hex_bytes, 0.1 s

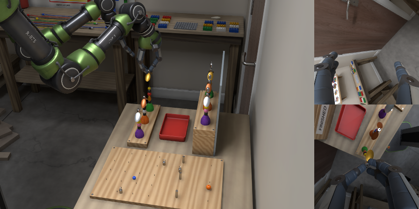R -40 627 1259, -6 100 -3, -93 -7 -36, 1, tips 0 -9 146, 12 11 147, -12 6 146. L -81 600 1488, 76 56 33, -52 83 -22, 126, tips 0 75 145, 12 -74 147, -12 -74 147. Base. Camera 826, -1 53 85, 100 1 0

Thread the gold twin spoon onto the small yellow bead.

8017FB815800800800FFF800800800800800800800800800800800800800800800000800800800800800800800800800800800800
